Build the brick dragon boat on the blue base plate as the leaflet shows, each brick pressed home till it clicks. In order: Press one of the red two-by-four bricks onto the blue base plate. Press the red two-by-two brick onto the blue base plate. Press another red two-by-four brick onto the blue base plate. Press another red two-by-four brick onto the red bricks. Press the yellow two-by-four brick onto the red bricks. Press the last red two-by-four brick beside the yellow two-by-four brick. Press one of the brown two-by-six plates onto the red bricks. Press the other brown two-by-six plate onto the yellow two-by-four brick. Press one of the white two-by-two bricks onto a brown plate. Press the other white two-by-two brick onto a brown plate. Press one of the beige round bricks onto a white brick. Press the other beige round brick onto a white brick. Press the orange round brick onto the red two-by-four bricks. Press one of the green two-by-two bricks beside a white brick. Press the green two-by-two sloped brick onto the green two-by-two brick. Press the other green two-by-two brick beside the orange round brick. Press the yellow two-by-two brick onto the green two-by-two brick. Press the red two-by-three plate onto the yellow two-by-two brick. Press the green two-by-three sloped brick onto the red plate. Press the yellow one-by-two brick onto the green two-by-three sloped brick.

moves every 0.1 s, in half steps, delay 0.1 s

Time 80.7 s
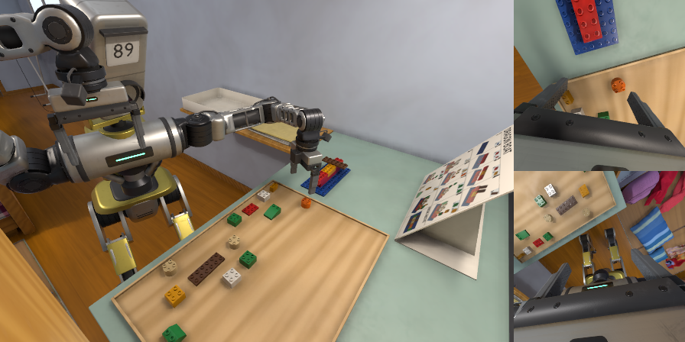C534 R428566356500600500417500444110e358525342 L536625414501600501533500406110e514589480

L425500421499530502500
Re500500500 L427502422499530502500e531498430
L427502424499530502500
L427500424498530499500
L427502422498530499500
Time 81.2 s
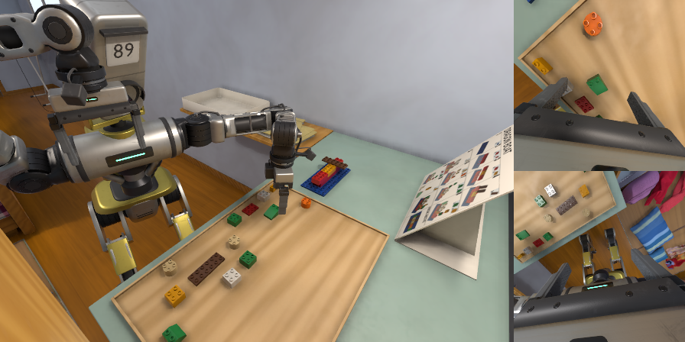C534 R428566356500600500417500444110e358525342 L516626392500600501504501400110e523589461

L427502422499530502500
L427502422499532502500e507498400
L427502422500530500500e499492398
L427502422500530500500
L427502422500530500500
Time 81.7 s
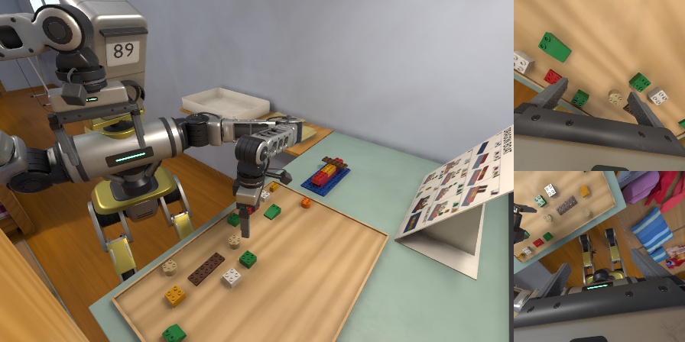C534 R428566356500600500417500444110e358525342 L495626371500600500475501403110e526589433

L427504424498530501500
L428504426498530501500
L436508433500530500500
L448514445500530500500
L463520462498522501500
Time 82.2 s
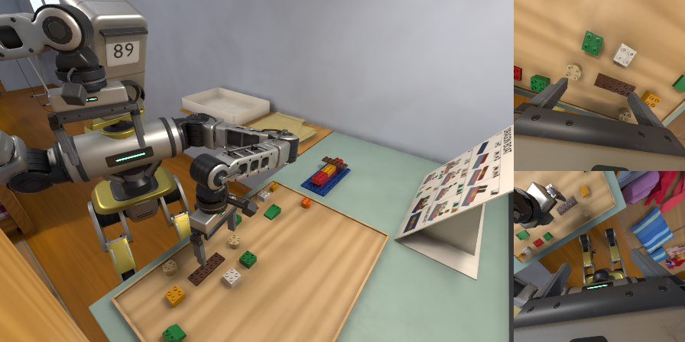C534 R428566356500600500417500444110e358525342 L475627350500600501448501415110e518589405

L478522477498514501500
L491514489498508499500
hold
hold
hold
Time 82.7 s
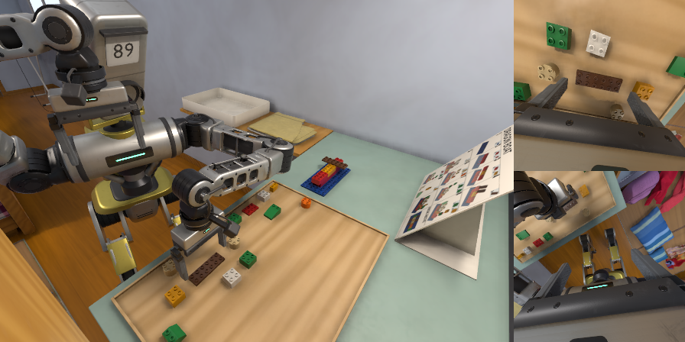C534 R428566356500600500417500444110e358525342 L470631344500600500437500422110e514591399

L502522501e501504502
L502542501500498500500
L502542501
L500530500
L502516501
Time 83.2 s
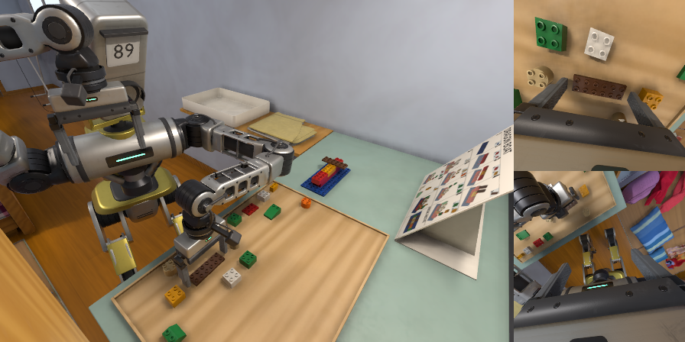C534 R428566356500600500417500444110e358525342 L470639344500600500438500421110e515593400

hold
hold
L498500501500500500460
L500500500500500500460
L500500500500500500460
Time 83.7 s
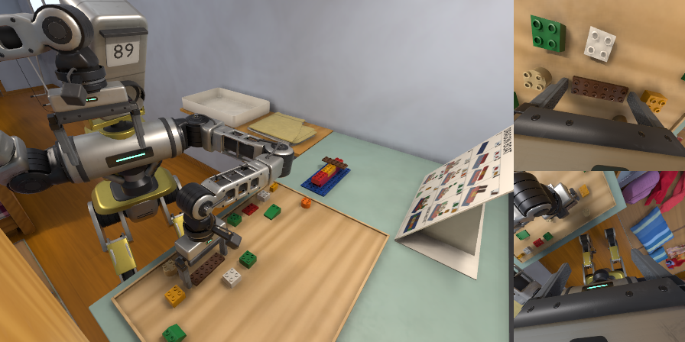C534 R428566356500600500417500444110e358525342 L470640344500600500438500421096e515594400

L500500500500500500490
L500500500500500500490
L500500500500500500490
L500502500
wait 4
L503480503
L510458509
L524446526
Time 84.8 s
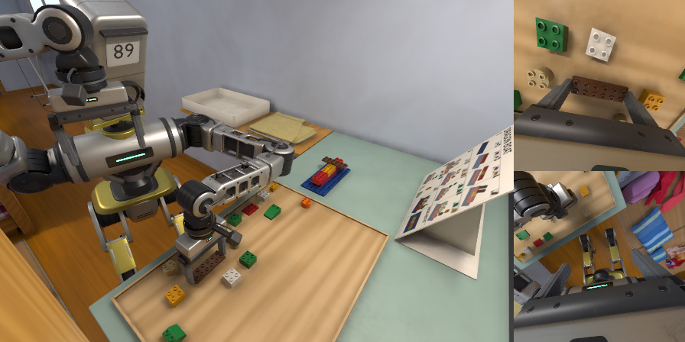C534 R428566356500600500417500444110e358525342 L471637345500600500438500421095e515594400

L541446544500498500500
L558460559502490501500
L569476570502482501500
L573486576500474500500e532490601
L575490579500468500500
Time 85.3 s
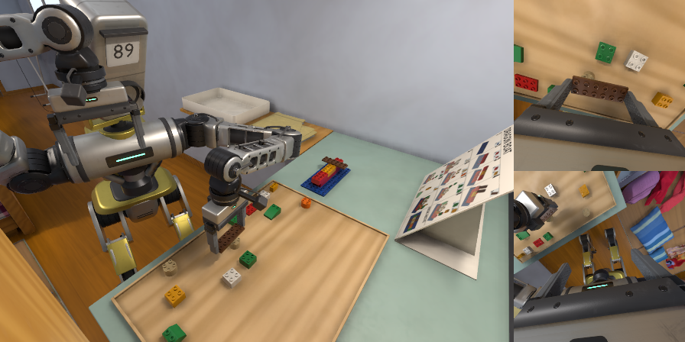C534 R428566356500600500417500444110e358525342 L485627360500600499446500416095e522589416

L575492579502464501500
L575494579502464501500
L575492579502464501500
L575492579502464499500
L575492577501464498500
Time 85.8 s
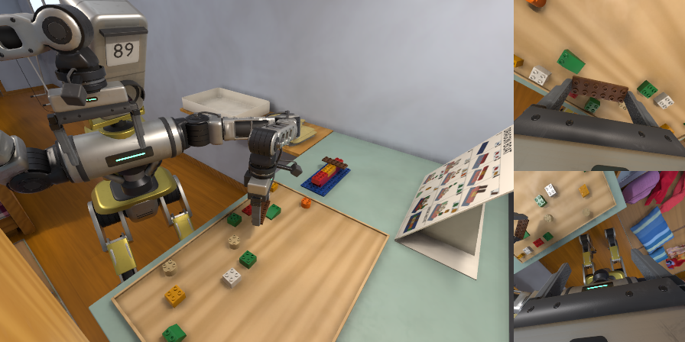C534 R428566356500600500417500444110e358525342 L506624382499600500478500402095e526589446

L575492577500464500500
L575492579500464500500
L575492579502466499500
L575492577502466499500
L575492577500464500500
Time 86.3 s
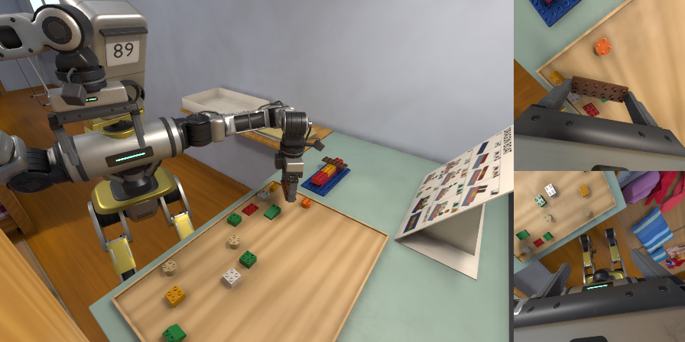C534 R428566356500600500417500444110e358525342 L527622403500600500512500401095e520589470

L575492579500464500500
L575492579501464498500
L575494577501464498500
L575494577501464498500
L575492579500466500500
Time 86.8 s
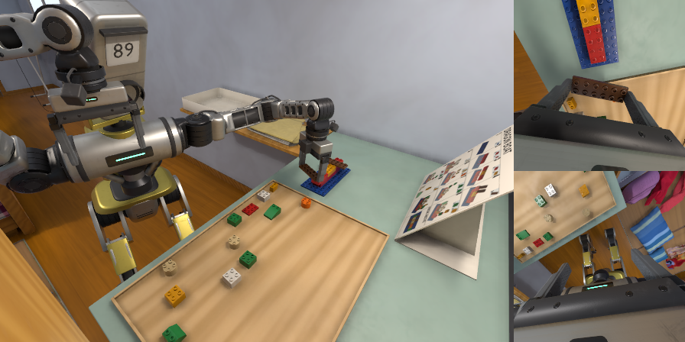C534 R428566356500600500417500444110e358525342 L548620425500600500545500411095e513588483

L573492576500466500500e498504506
L565494569502464499500e502504499
L558498559502466499500e504504499
L545504545501474498500
L531510530501482498500
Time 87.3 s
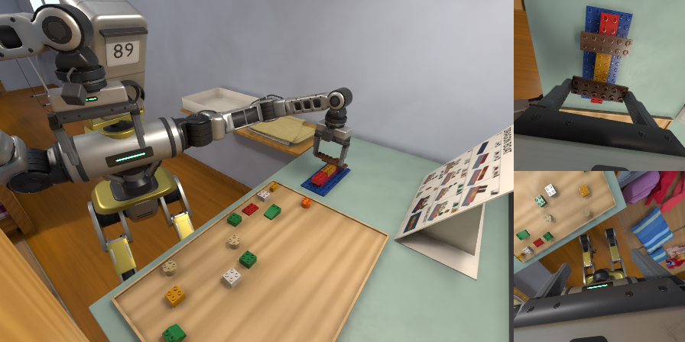C534 R428566356500600500417500444110e358525342 L566619444499600500571500430095e511589484

L516512515
L505512504
hold
hold
hold
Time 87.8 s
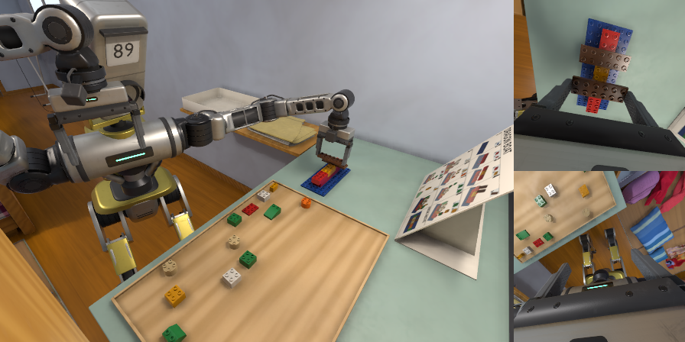C534 R428566356500600500417500444110e358525342 L569621447500600500575500434095e511589485

L500518500
L500536500
L500538500
L500530500
L500520500
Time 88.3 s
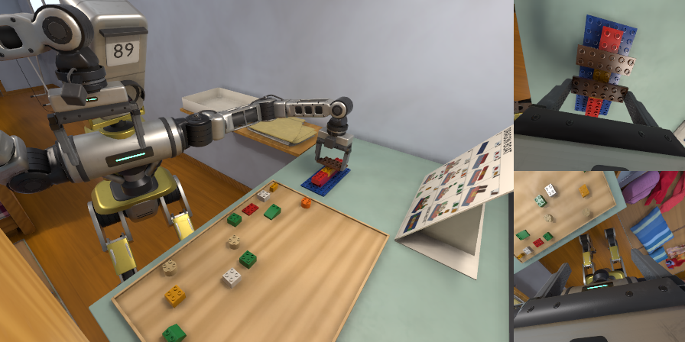C534 R428566356500600500417500444110e358525342 L569628447500600500575500434095e510589486

L500512500
L500512500
L500516500
L500520500
L500522500
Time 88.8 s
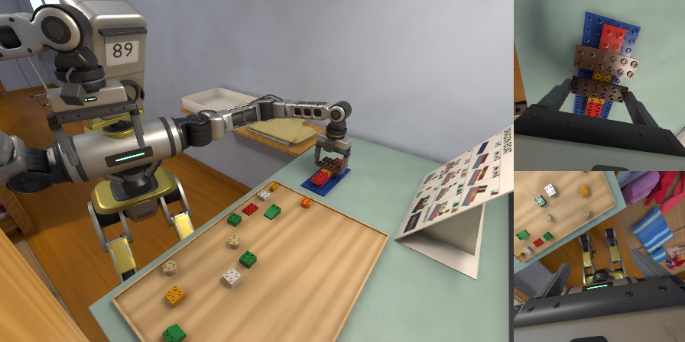C534 R427566356500600500417500444110e358525342 L569631447501600500575499434095e510589487

L500520500
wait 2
L500510500
L500502500501500502515
L500500500
hold
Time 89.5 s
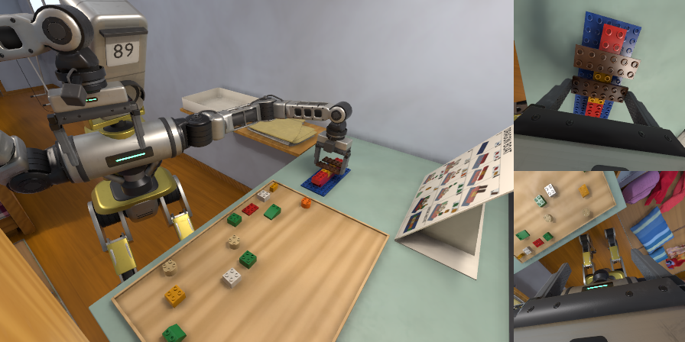C534 R428566356500600500417500444110e358525342 L569631447500600500575500434110e510589486

L500498500
L498494499
L495476496
L488458492498500499460
L463456478500500500460
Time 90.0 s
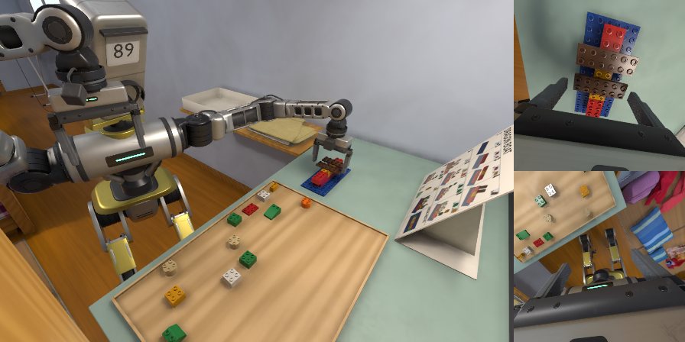C534 R428566356500600500417500444110e358525342 L568627446500600500575500434107e510589486

L437464467500500500460
L419482455500500500476
L408500450
L403510448499498502500e487504517
L403512448e493508508
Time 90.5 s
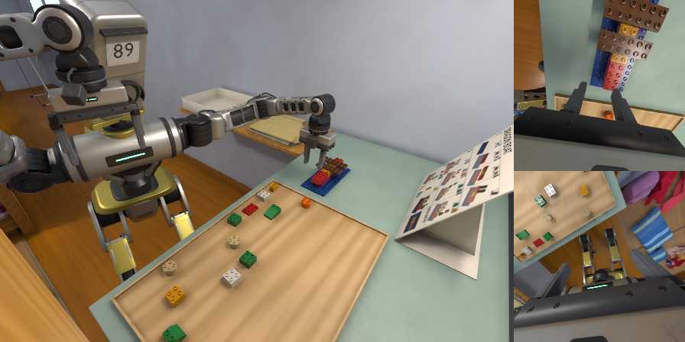C534 R428566356500600500417500444110e358525342 L548622436501600500575500434046e507588490

L403512446
L401512446
L401514446
L405516447499498502500
L416518452
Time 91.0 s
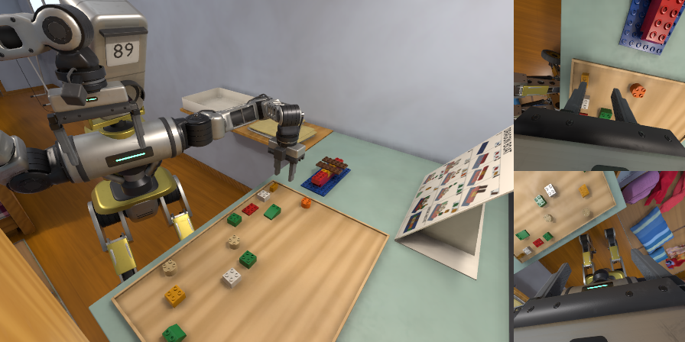C534 R428566356500600500417500444110e358525342 L521625421501600500576499435046e507589490

L428520460
L450524473
L470526483
L486518492
hold
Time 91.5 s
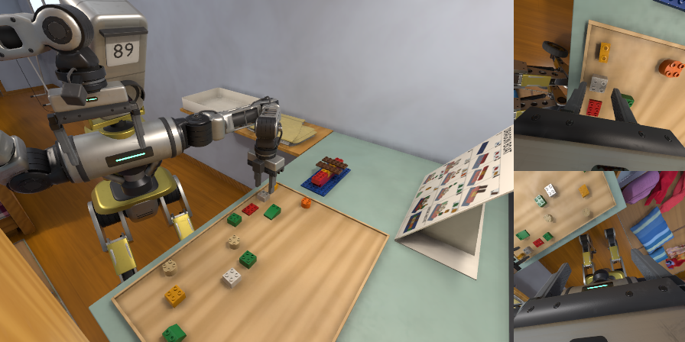C534 R428566356500600500417500444110e358525342 L507631413500600500576500436046e511589484

L500500500500500500500
hold
L500502500
L500516500
L499530502
L499532502
L500528500
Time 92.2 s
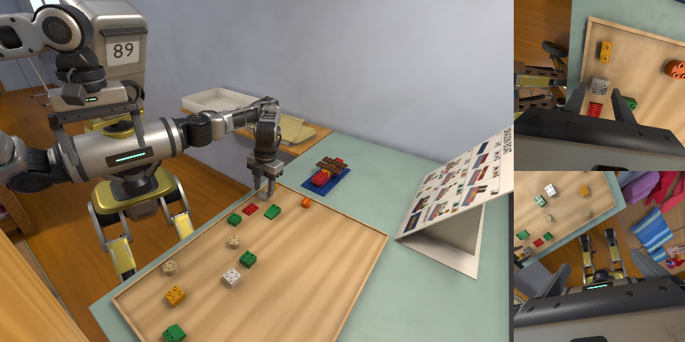C534 R428566356500600500417500444110e358525342 L507635413500600500576500436046e511589485

L500516500
hold
hold
L500500500500500500460
L500500500500500500460
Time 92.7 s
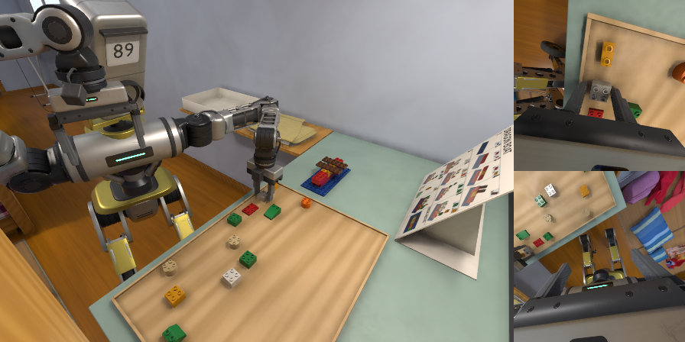C534 R428566356500600500417500444110e358525342 L507639413500600500576500436046e511589485

L500500500500500500466
hold
hold
hold
L501502498
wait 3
L505480504
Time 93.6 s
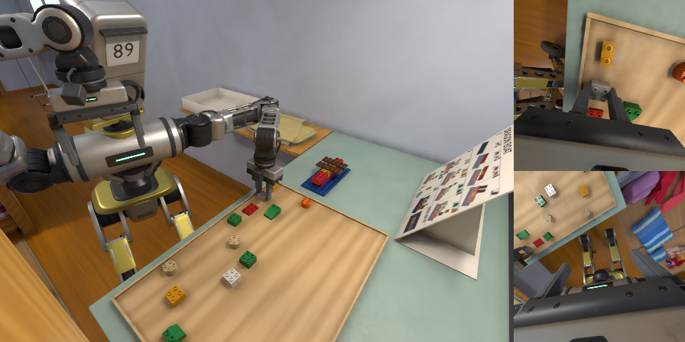C534 R428566356500600500417500444110e358525342 L507639413500600500576500436031e511589485

L514458508
L534450520
L553450532e486504521
L572460544e481506523
L585472552e478504525
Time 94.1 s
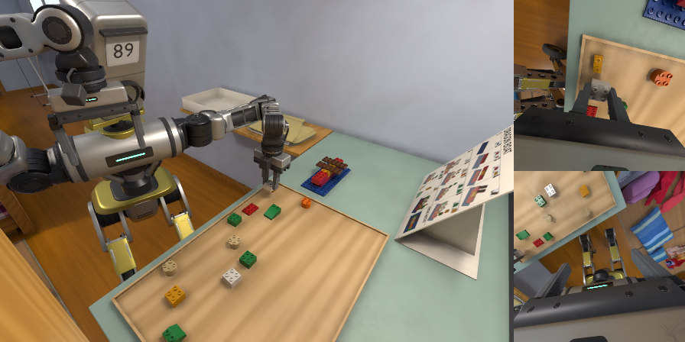C534 R428566356500600500417500444110e358525342 L514629417500600500576500436031e508589488

L590480556
L592482556
L592482556
L592482556
L592484556
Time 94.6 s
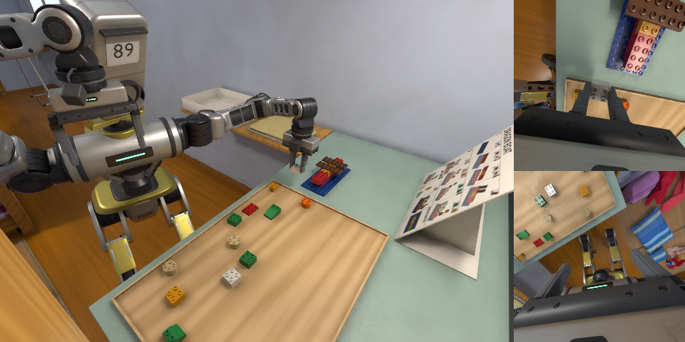C534 R428566356500600500417500444110e358525342 L538622432499600499576500436031e504589492

L592482555501502498500
L592482555
L592484555
L583488550
L573492543
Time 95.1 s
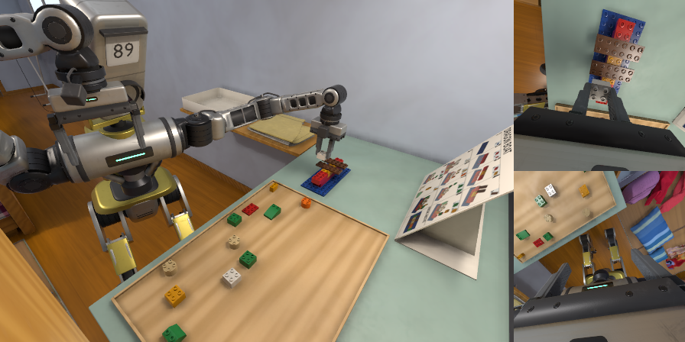C534 R428566356500600500417500444110e358525342 L563617448499600499576500435031e509588487

L557498534
L539504522
L522510511
L508512502
L502508501
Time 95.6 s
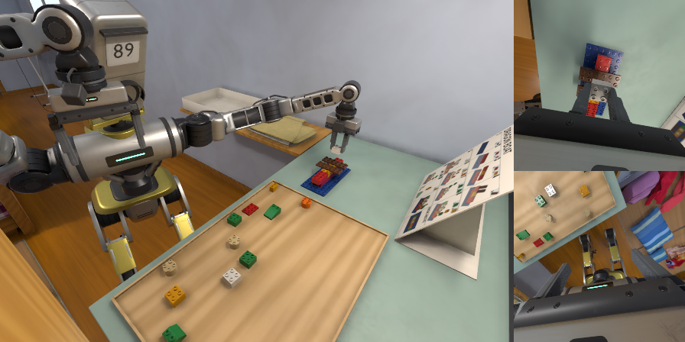C534 R428566356500600500417500444110e358525342 L577617456500600499576500435031e514588481

hold
hold
L500518500
L500536500500502500500
L500538500
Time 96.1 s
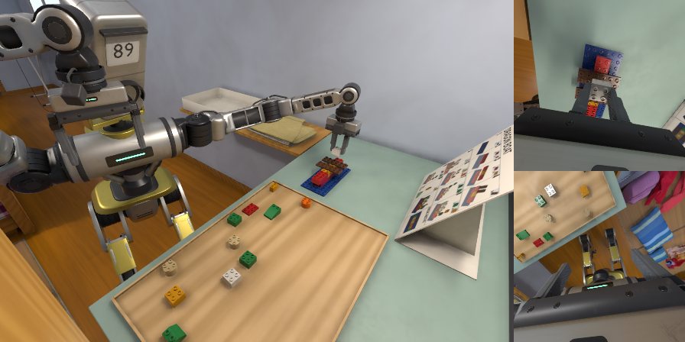C534 R428566356500600500417500444110e358525342 L577619456500600500576500435031e513588481

L501530498
L500520500
L500512500
L500512500
L500516500
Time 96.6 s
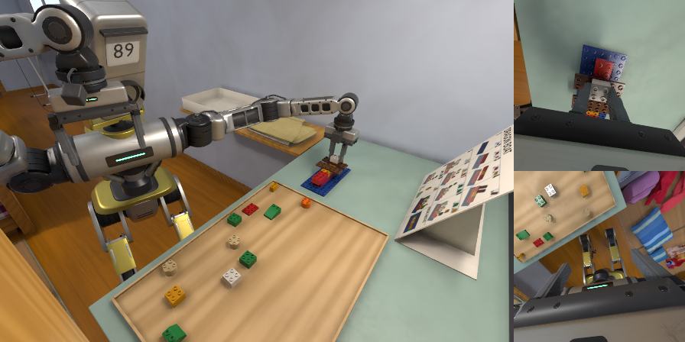C534 R428566356500600500417500444110e358525342 L577627456500600500575500434031e512588483

L500518500
L500522500
hold
hold
hold
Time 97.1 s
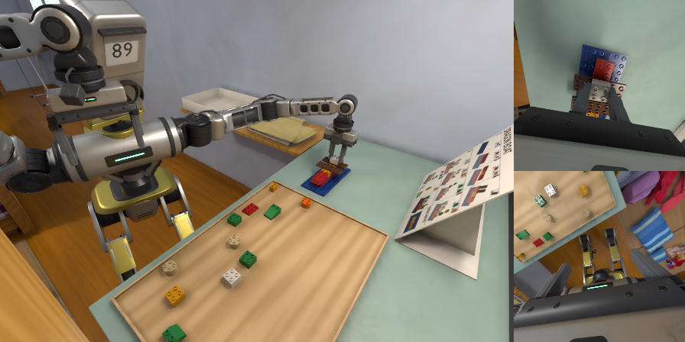C534 R427566356500600500417500444110e358525342 L577628456501600500575499434031e512588484

L500510500
L500502500501500502516
L500500500
L500498500
hold
L499496498
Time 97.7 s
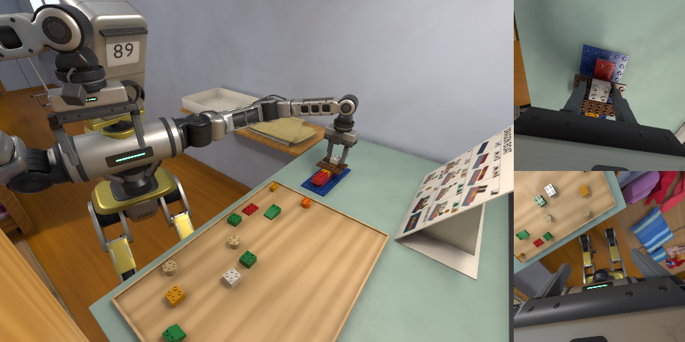C534 R428566356500600500417500444110e358525342 L577628456500600500575500434047e512588483

L494480492
L486464483
L472466462
L457476441
L446488428500500500500
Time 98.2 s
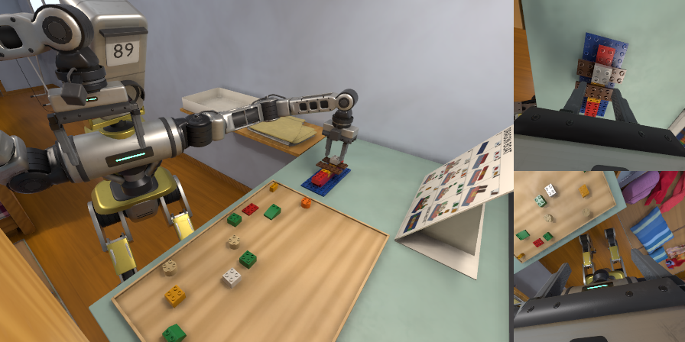C534 R428566356500600500417500444110e358525342 L572622450500600500575500434047e512588483

L440498420
L437504417
L435506416
L435506416
L437506417499502502500
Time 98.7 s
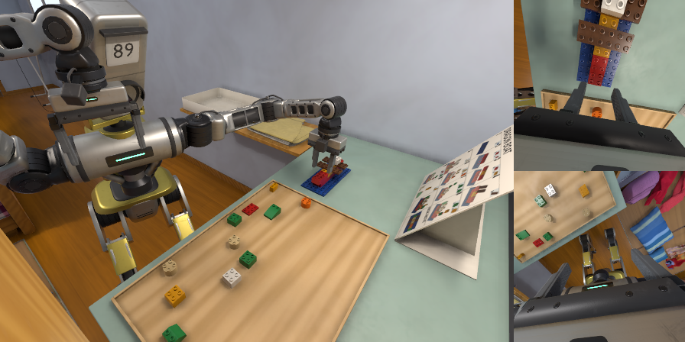C534 R428566356500600500417500444110e358525342 L555621428500600501575500434047e513588482

L438506415
L437506417
Re500500500 L437506417498502499500e524500455
L437506417
L439504417
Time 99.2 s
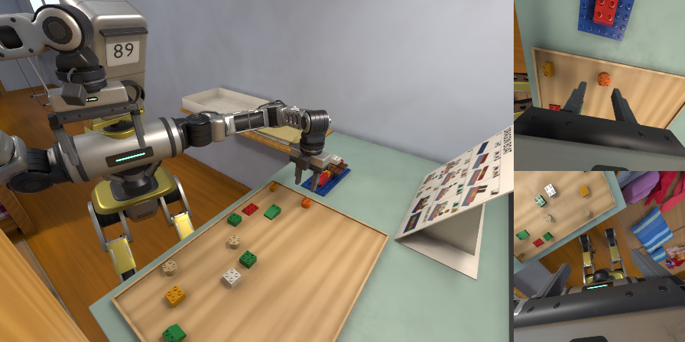C534 R428566356500600500417500444110e358525342 L538623404501600500574500433047e519589472

L437506417
L437506417499502502500
L437506417
L437506417
L437504417
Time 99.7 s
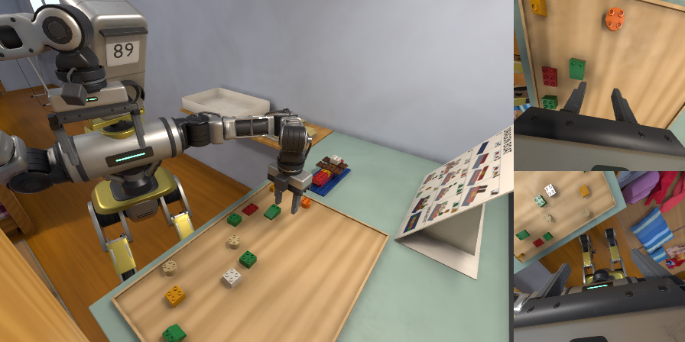C534 R428566356500600500417500444110e358525342 L520624381500600500574500432047e525590453

L439504417500502500500e501496413
L439506417
L437506417
L437506419
L438506419
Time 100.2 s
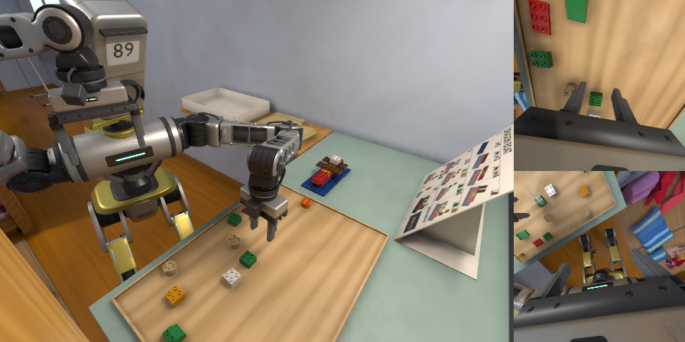C534 R428566356500600500417500444110e358525342 L503626358500600501573500432047e525589427

L440506420498502499500
L446510428e468496424
L455516441e472498440
L468520459e481506459
L480524475e488508478
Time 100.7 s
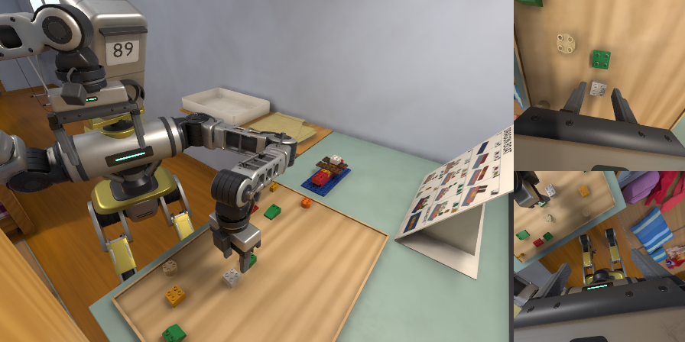C534 R428566356500600500417500444110e358524342 L488629339500600500573500431047e517589404

L493516489
L499504498
hold
hold
L500516500
L501532498
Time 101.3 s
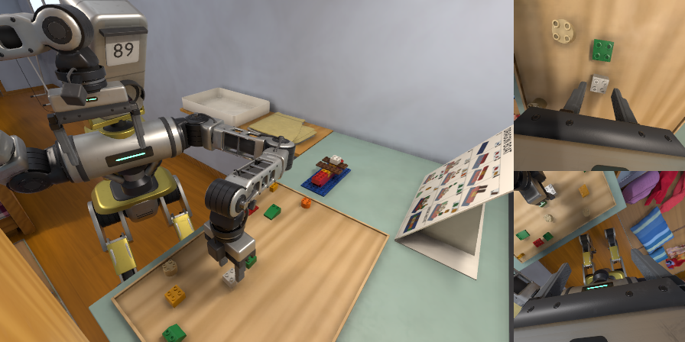C534 R428566356500600500417500444110e358525342 L486631337500600500573500431047e516590401

L501534498
L500526500500502500500
L499516502
hold
hold
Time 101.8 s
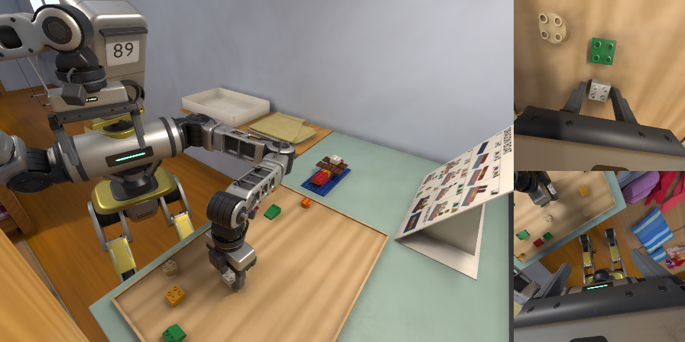C534 R428566356500600500417500444110e358525342 L486639337500600500572500431047e516594402

L500500500500500500460
L500500500500500500460
L500500500500500500462
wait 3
L500502500
hold
hold
L503480503
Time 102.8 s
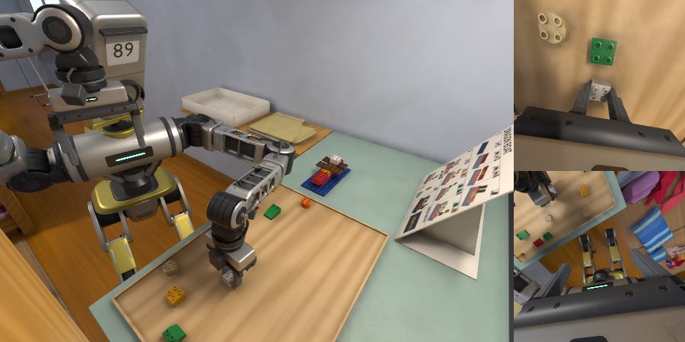C534 R428566356500600500417500444110e358525342 L486639337500600500572500431031e516594402

L507460511
L521448527
L536450548
L550462565e531480570
L558476578e533474587
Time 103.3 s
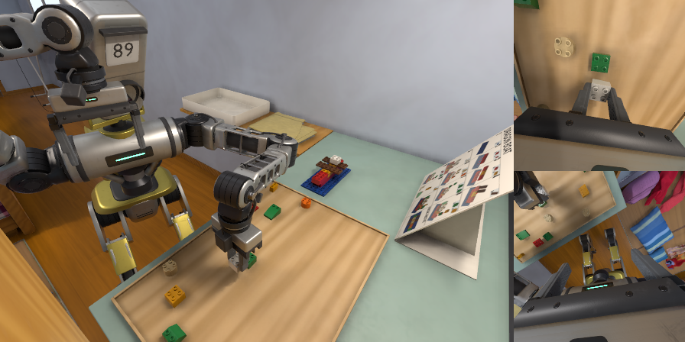C534 R428566356500600500417500444110e358525342 L491629343500600499572499431031e519590407

L561484583502498501500e528480594
L561488583e521494592
L563490583e514498594
L563490583
L563490583500498500500
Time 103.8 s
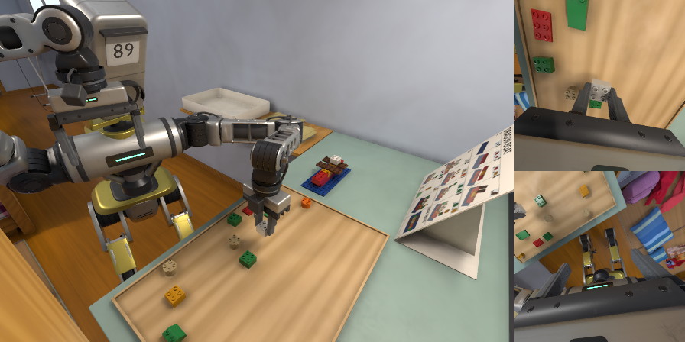C534 R428566356500600500417500444110e358525342 L508624365500600500573500431031e526586433

L563492583
L563492583
L563490583
L563490583502498501500
L561490583
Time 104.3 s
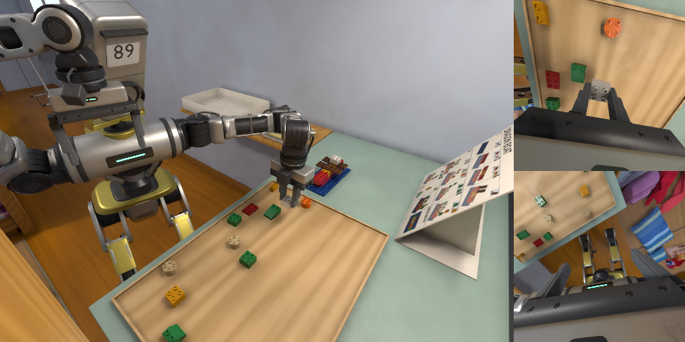C534 R428566356500600500417500444110e358525342 L525621389500600499573500432031e524588458

L561490583
L563490583501498498500
L563490583
L563490583
L563490583
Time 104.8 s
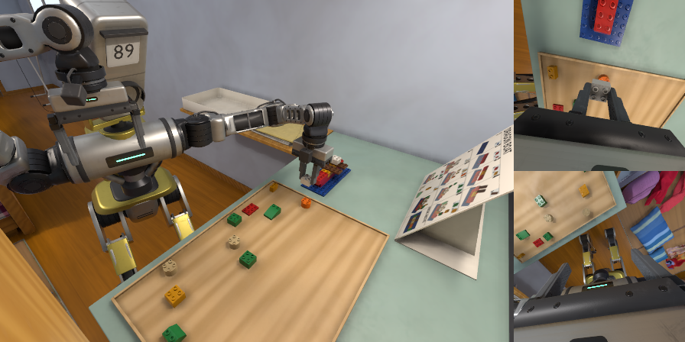C534 R428566356500600500417500444110e358525342 L543619412500600500574500433031e518589475

L563490583
L561492583500498500500
L562492581
L557494575
L548496564502498499500
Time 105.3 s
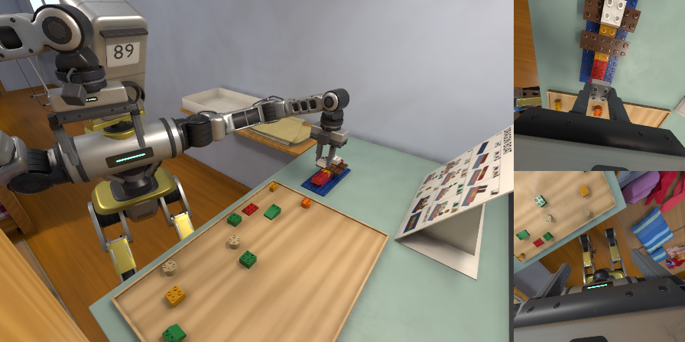C534 R428566356500600500417500444110e358525342 L560616435499600499575500434031e513589482

L536502548
L526508533501500498500
L516512517
L505512504
hold
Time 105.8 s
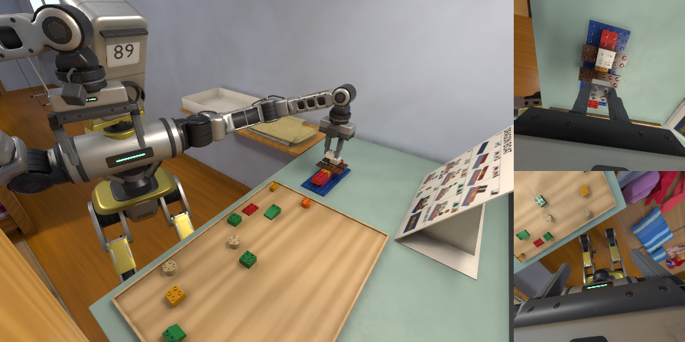C534 R428566356500600500417500444110e358525342 L569617447500600500575500434031e512589483

hold
hold
L500518500
L500536500
L500538500
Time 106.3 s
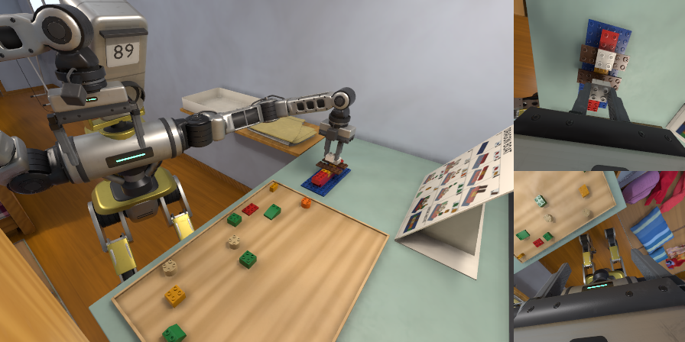C534 R428566356500600500417500444110e358525342 L569621447500600500575500434031e512589484

L500530500
L500520500
L500512500
L500512500
L500516500
